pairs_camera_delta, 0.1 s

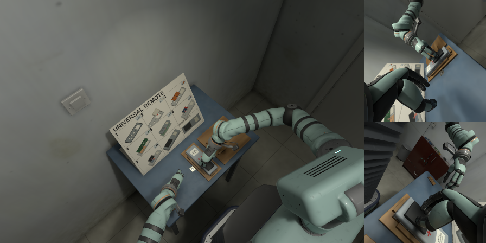R 115 190 1127, 3 50 87, -74 60 -32, 14, tips 13 27 104, 18 53 104, 4 54 104. L -26 257 1054, -10 23 97, -46 85 -25, 30, tips 12 -17 104, 18 -61 106, 4 -60 105. Base. Camera 1126, -3 -50 -86

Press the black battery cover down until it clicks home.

R: position x=+1 y=+1 z=+2 rotation rx=-0.1 ry=-0.2 rz=+0.0 grip=+42 thumb thumb_x=-1 thumb_y=-24 thumb_z=+0 index index_x=+1 index_y=+27 index_z=-1 middle middle_x=+0 middle_y=+21 middle_z=+0 | L: position x=-1 y=-1 z=+1 rotation rx=+0.0 ry=+0.0 rz=+0.0 thumb thumb_x=+0 thumb_y=-1 thumb_z=+0 index index_x=+0 index_y=+0 index_z=+0 middle middle_x=+0 middle_y=+0 middle_z=+0 | base forward=+0 left=+0 turn_left=+0.0
